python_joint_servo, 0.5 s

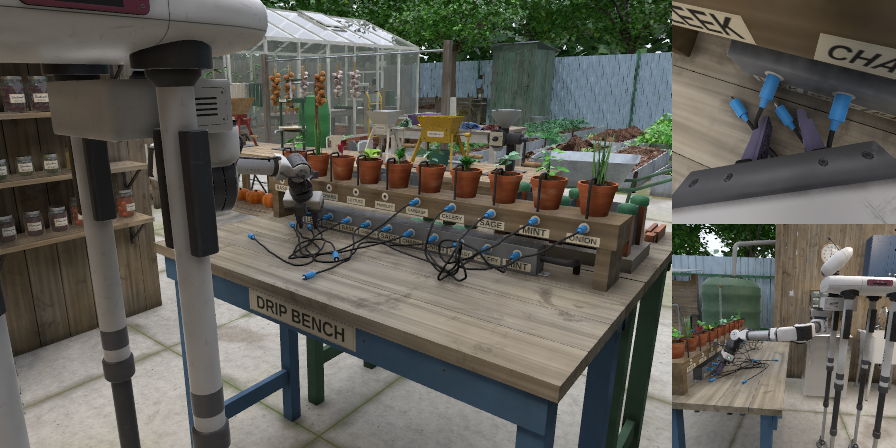R joints -74 89 98 91 -64 -63 -55, 819 328 22, 43 26 -86, 51 -86 -1, 36. Torso joints 613. Base. Camera -272 -782 438, 71 65 -26, 67 -74 -1
arm.servo_j([-1.299, 1.561, 1.712, 1.585, -1.123, -1.093, -0.954])
arm.gripper.move(0.036)
torso.move(0.613)
base.move(0.000, 0.000, 0.000)

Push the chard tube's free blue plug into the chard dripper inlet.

arm.servo_j([-1.302, 1.549, 1.715, 1.580, -1.116, -1.082, -0.952])
arm.gripper.move(0.000)
